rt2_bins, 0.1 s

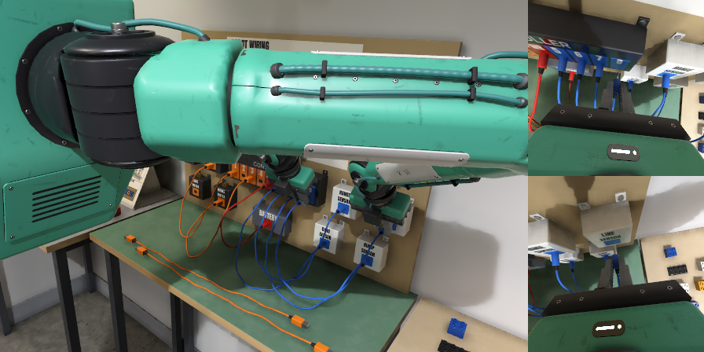R 620 -346 998, 57 1 -82, 0 -100 -2, 11. L 621 -129 998, 58 0 -81, -1 -100 -1, 11. Base. Camera -146 -589 1385, 75 57 -35, 62 -79 5

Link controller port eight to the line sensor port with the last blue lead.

0 128 129 128 128 128 128 255 128 128 127 128 128 128 254 128 128 128
